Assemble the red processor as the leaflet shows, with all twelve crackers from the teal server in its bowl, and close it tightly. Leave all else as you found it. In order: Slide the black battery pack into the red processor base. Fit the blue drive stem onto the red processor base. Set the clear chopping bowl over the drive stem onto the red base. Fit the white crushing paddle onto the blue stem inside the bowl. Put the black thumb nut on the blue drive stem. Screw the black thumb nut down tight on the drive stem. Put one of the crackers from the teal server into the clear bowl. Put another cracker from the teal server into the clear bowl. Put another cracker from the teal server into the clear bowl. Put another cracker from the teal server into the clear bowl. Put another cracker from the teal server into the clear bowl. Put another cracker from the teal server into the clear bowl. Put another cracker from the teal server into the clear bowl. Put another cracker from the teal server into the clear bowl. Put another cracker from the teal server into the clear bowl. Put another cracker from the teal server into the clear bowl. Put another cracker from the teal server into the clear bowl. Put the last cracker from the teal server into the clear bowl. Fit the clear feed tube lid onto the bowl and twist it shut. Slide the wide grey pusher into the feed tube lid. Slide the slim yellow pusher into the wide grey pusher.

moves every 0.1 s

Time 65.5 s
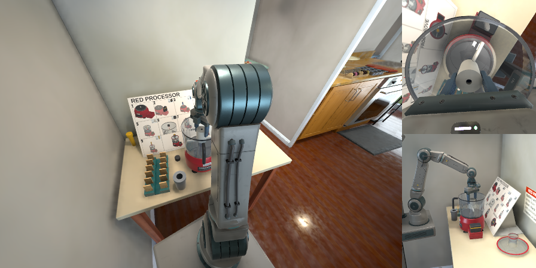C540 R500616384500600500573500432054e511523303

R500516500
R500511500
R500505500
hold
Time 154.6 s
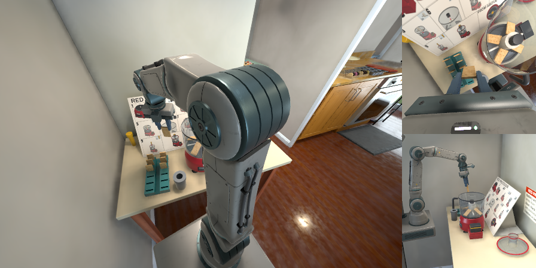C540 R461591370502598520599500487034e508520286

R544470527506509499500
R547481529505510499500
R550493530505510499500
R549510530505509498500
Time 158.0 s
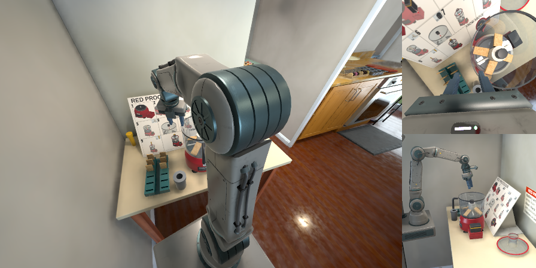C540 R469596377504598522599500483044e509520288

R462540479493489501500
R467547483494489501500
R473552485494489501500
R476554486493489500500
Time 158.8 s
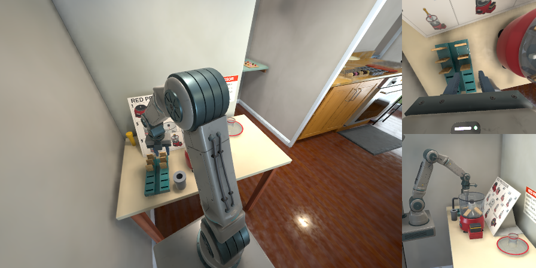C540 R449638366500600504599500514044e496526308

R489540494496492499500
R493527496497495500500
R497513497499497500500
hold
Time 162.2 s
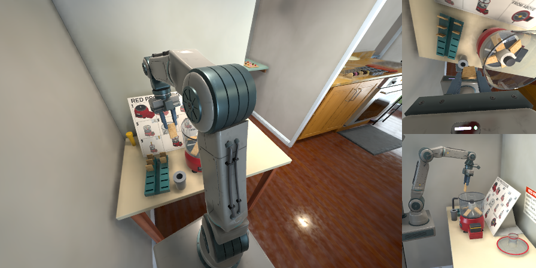C540 R469587368513598483580500560034e504523302

R550475511495489496500
R555491513495489496500
R556510514496489495500
R552524513496488495500
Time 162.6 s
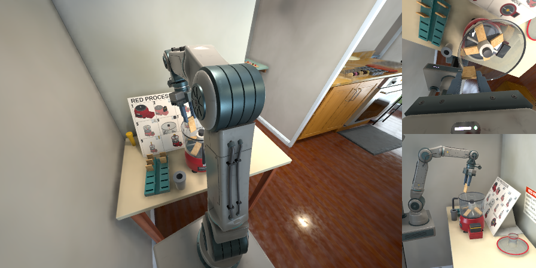C540 R490586373521596479569501572034e508523302

R546535511496488495500
R541542510497488495500
R536547509497489495500
R531548508497489495500
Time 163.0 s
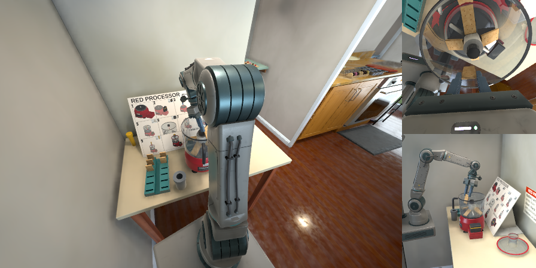C540 R507603376530593478556501583034e510524306

R524543506498491496500
R516535504499493497500
R508527502500496498500
R503521501
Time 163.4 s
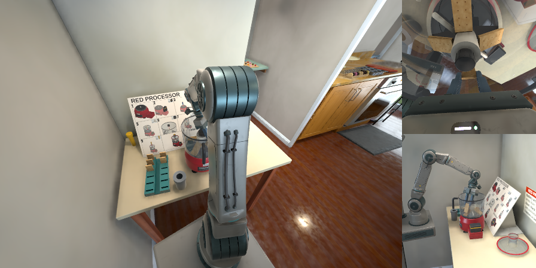C540 R513617378536591480549500587034e510526311

R500513500
R500504500500500500507
hold
hold
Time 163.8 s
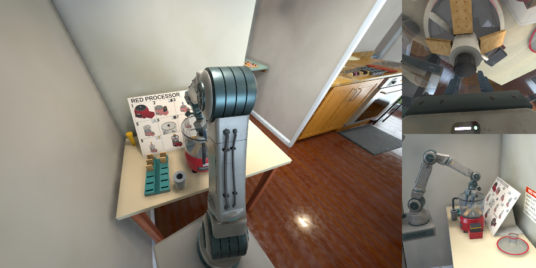C540 R513619378536591479549501587041e510526313

hold
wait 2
R499490500
R497479499501501501500
R490473497501503502500
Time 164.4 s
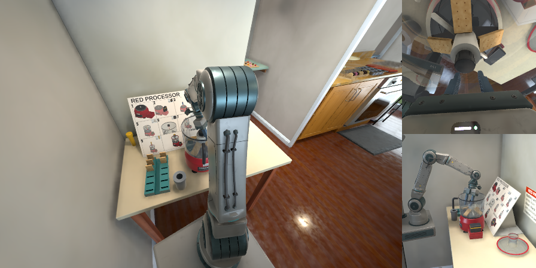C541 R512615378535591480549500587041e510526310

R481472494501506503500
R468468493502509503500
R459465490503511504500
R452468488503512505500
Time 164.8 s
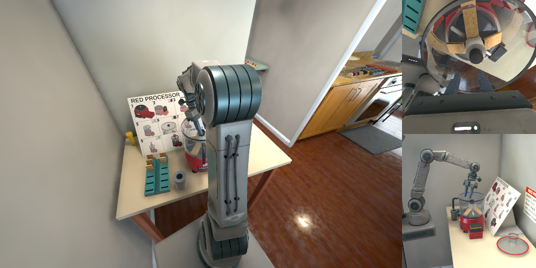C540 R501602375529593479559500581041e508524306

R448475487503512505503
R445486487504512505500
R443495487504512505500
R443505487504513505500
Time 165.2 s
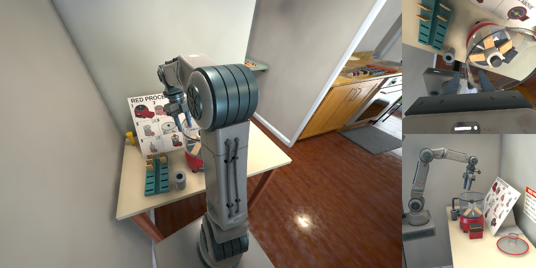C540 R479595370519596481572500570044e505524303

R444514488504513504500
R448524488504512504500
R452531489505512504500
R456538491505512504500
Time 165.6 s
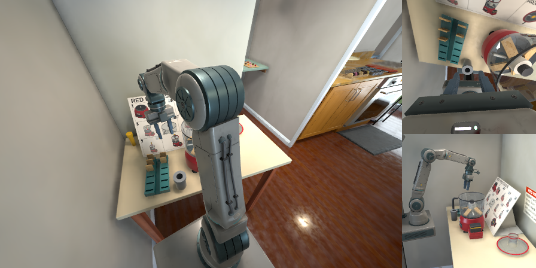C540 R457604366511598484583500556044e500525305

R459542492505512504500
R463545493505512504500e488507513
R466547493506512503500
R470549494506512503500
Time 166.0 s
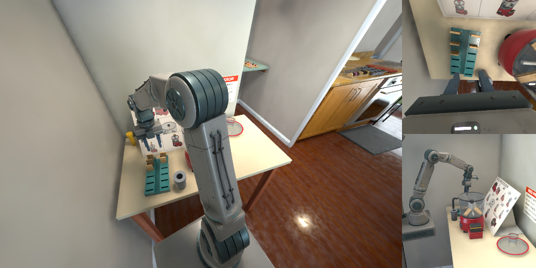C540 R441622363505599490591500541044e495528311

R471550495506512503500
R475549496506512503500
R478546496505511502500
R484535497504508501500
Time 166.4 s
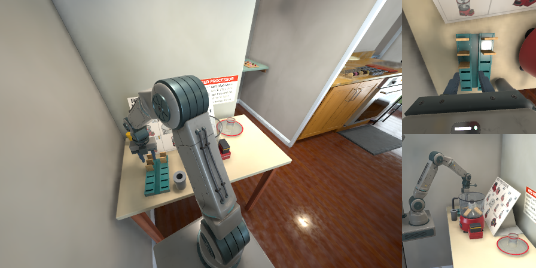C540 R431642361501600498597500525044e486533316

R490523498503505501500
R496510500
hold
hold
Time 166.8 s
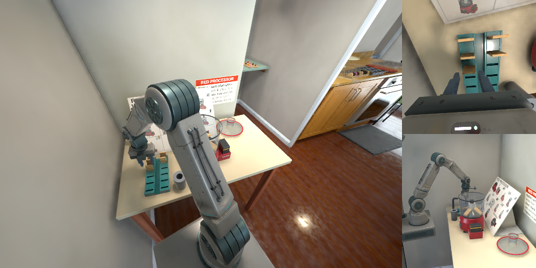C540 R428648360500600500598500521044e482535317

R500500500500500500500
hold
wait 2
R501507500
R501513500
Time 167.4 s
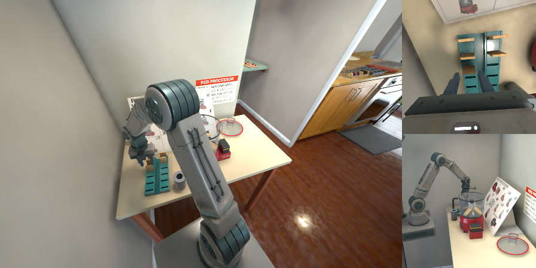C540 R428649361500600500598500521044e482535318

R501515500
R500510500
R500505500
hold
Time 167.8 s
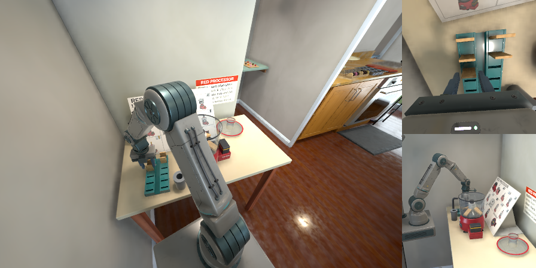C540 R428653360500600500598500521044e480536320

hold
R500500500500500500488
hold
hold
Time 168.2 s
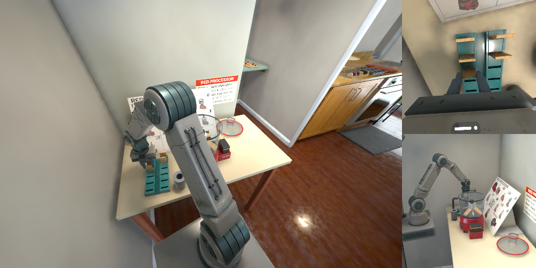C540 R428653360500600500598500521034e480536320

hold
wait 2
R500485500
R501468500500499500500
R502452500502495501500
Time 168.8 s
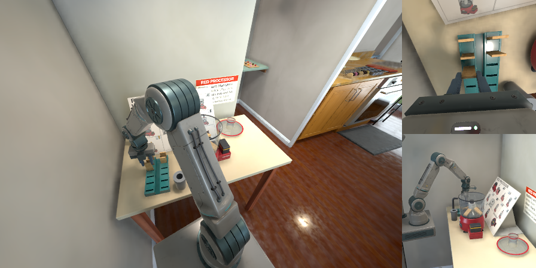C540 R428645361500600501598500522034e483534317

R504446500504492501500
R507442500505490501500
R512442499504490501500
R519445498504490502500
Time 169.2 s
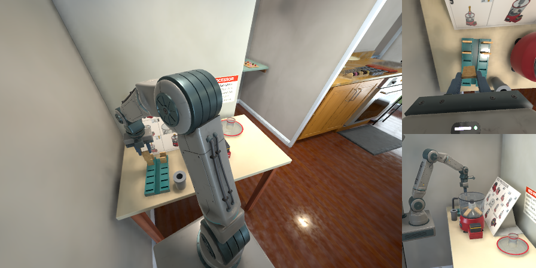C540 R432622360498600507594500535034e492527306

R525448497504490502500
R532453494505490502500
R539458493505490502500
R545465494504490502500
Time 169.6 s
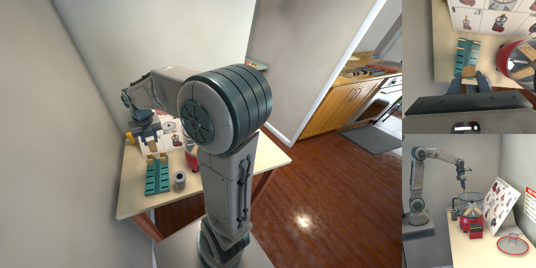C540 R446603358493599513588500548034e505521290

R549471496504490502500
R550473502504490502500
R549472509504490502500
R546472519504490502500
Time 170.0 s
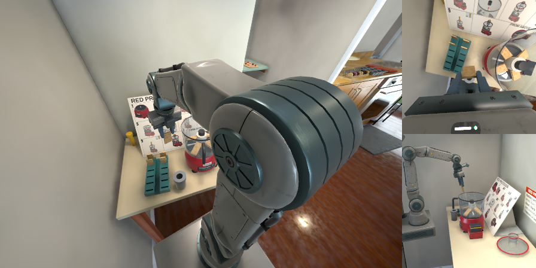C540 R466592359487598517580500560034e514520274

R542472528504490503500
R536473536503490503500
R531475543503490503500
R527486547504490503500
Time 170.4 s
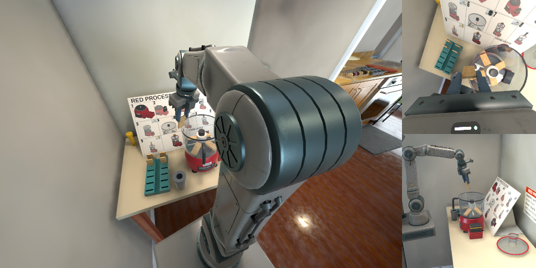C540 R480581374480596519571501571034e515520276

R525500547504490503500
R520521540504490503500
R515540531504490503500
R509553520503490504500
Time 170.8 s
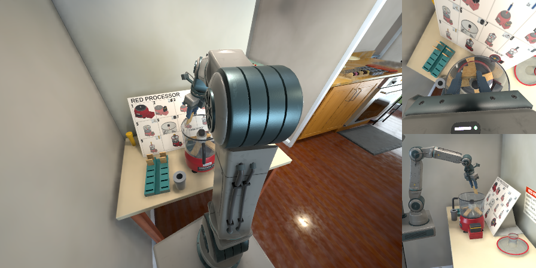C540 R488592389473594520560500580034e512520289

R505556512503491504500
R502556506503491504500
R500553502503492503500
R499541500502495502500
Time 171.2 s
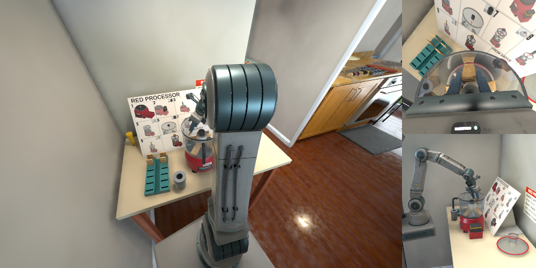C540 R489614391465592520549500587034e511522299

R500527500501498501500
R500513500
R500504500500500500507
hold
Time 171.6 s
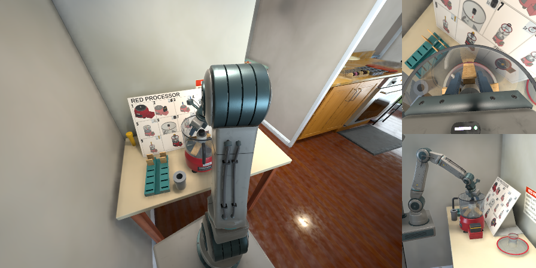C540 R489619391464591520549500587041e511523302

hold
hold
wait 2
R500486500500501499500
R500471500499502499500
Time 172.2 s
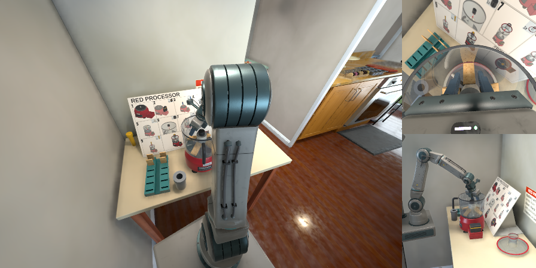C541 R489617391465592520549500587041e511523301

R497456501499506497500
R493453504497510496500
R482457510497512495500
R472470514496513495503
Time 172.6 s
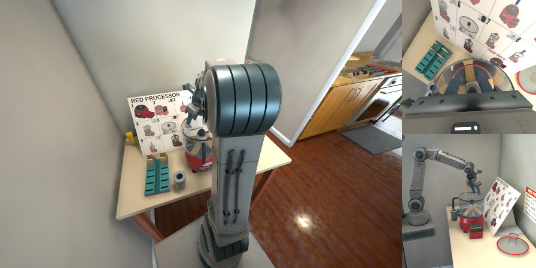C540 R485599393472594521559500581041e510522296

R462491519496513496500
R457509520496513496500
R454522515495513496500
R454526506495513496500
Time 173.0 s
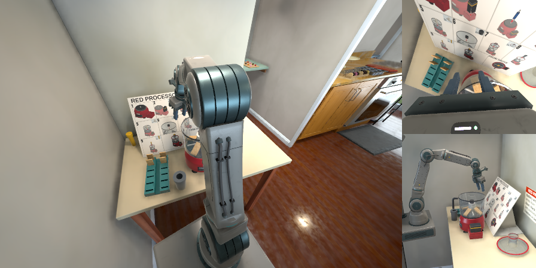C541 R469600400482597519573500569044e503525306

R458528492495513496500
R462529479495513496500
R469528467495513497500
R475528460495513497500
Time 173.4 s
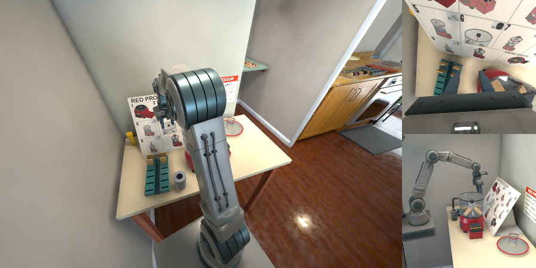C540 R453612394491599514584500554044e495527309

R481531459495513497500
R484537462494512497500
R487545471494512497500
R491549478494513498500
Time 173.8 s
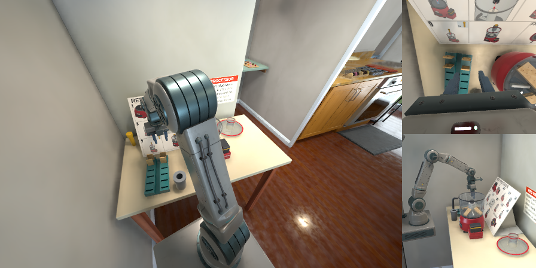C540 R446627379497600508592500538044e489528308

R494549485494513498500
R497546490494511499500
R498536495496508499500
R500524498498505500500
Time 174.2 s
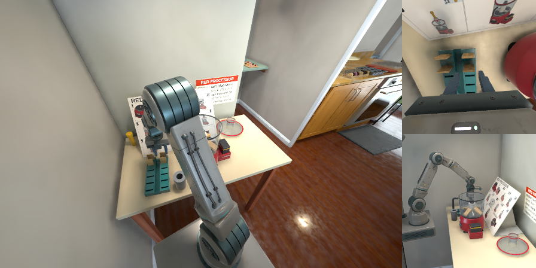C541 R444645374500600501597500523044e482533314

R500511499499503500500
hold
hold
hold
hold
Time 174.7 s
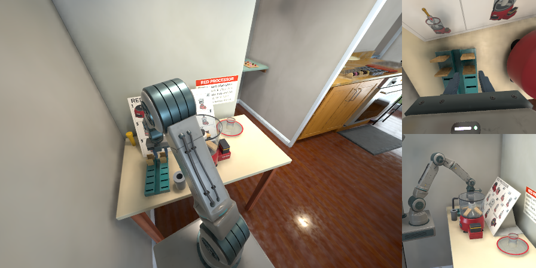C540 R444648374500600500598500521044e481534316

R501507500
R501513501500499500500
R501514500
R500510501
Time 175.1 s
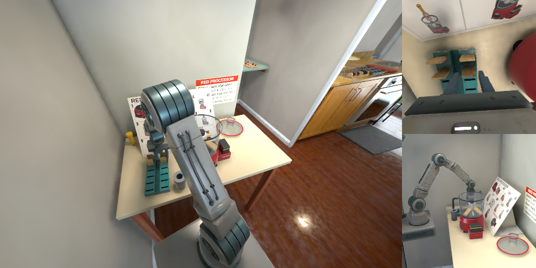C541 R444652374500600500598500522044e480536317

R500505500
hold
hold
R500500500500500500488
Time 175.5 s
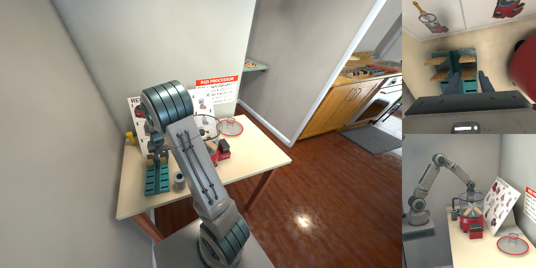C540 R444653374500600500598500522044e479536318

R500500500
hold
hold
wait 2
R500485500
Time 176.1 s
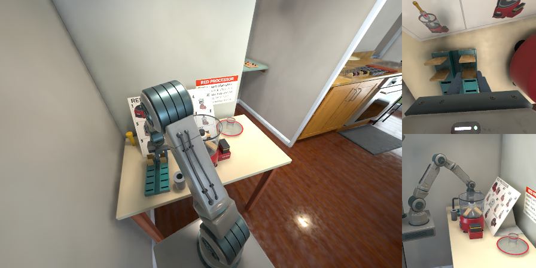C540 R444653374500600500598500522034e479536318

R500469499499501500500
R500454499498504500500
R501448498496508499500
R500443499494509499500
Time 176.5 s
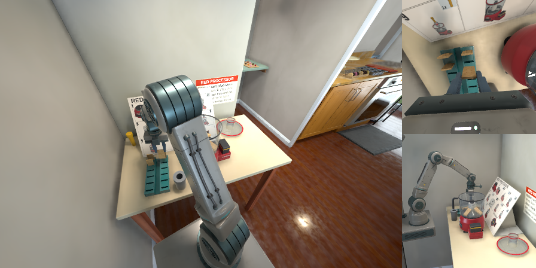C540 R444634374501600496599500514034e484531312

R500442498494509499500
R502443499494509499500
R503443499494510499500
R506443499494510500500
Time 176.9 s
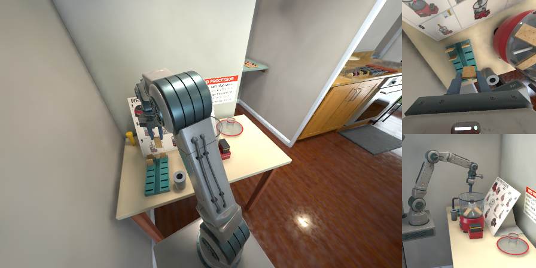C540 R445610373500599488600500501034e488528308

R511445499494509500500
R522450499494509500500
R532456500494509500500
R543468500495509501500
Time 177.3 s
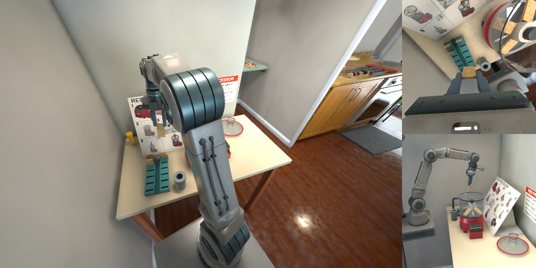C540 R455591373498598480599500488034e494526306

R550478500495509501500
R555485500494510501500
R555487501494510501500
R555490501494509501500
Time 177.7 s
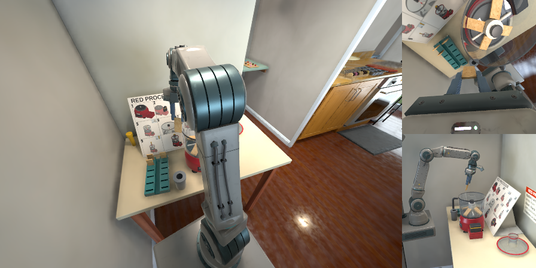C540 R477584373492596474597501474034e502524303

R553494501495509501500
R545511501495509501500
R533529500495509501500
R518545500495509501500
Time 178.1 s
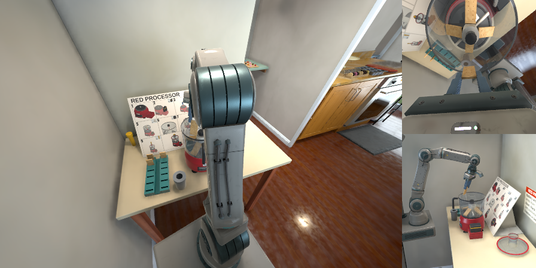C540 R493591372487594468593500462034e506524303

R507553500495509501500
R500555500495508502500
R498551500496508502500
R499539500
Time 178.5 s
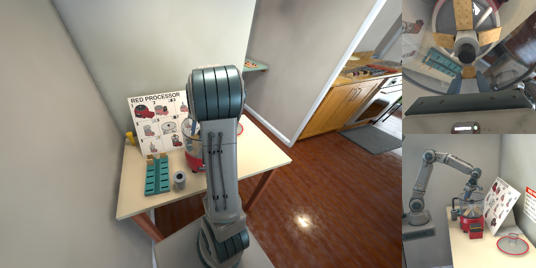C541 R494612372480591464587500451034e504526310

R500526500
R500512500
R500504500500500500507
hold
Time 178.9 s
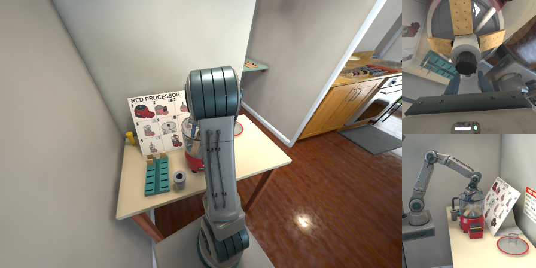C540 R494617372480591464587500451041e503527313

hold
hold
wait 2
R500486500501499500500
R499471500501498500500
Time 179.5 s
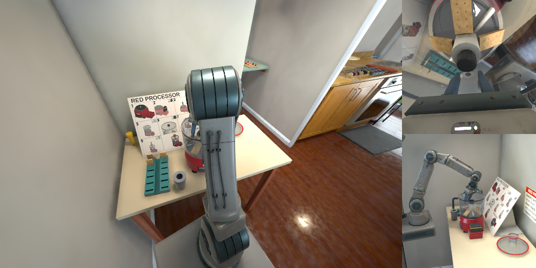C541 R494613372480592465588500452041e504527312

R493457499503494499500
R484454498504491497500
R468462497505490497500
R456476497506490498503
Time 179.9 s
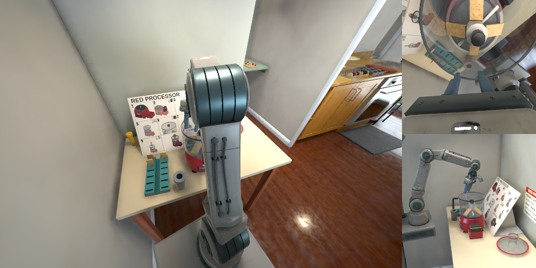C540 R485597372487594468593500463043e504524305

R448492497506489498500
R447503496506489498500
R446512496506489498500
R447517497506489499500
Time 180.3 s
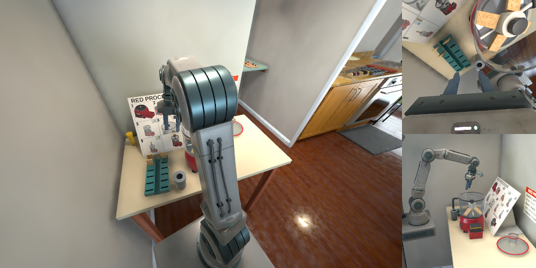C540 R463599371495597475597499478044e499525304

R448522497506489499500
R450525497506490500500
R453529497506490500500
R456533498506489500500
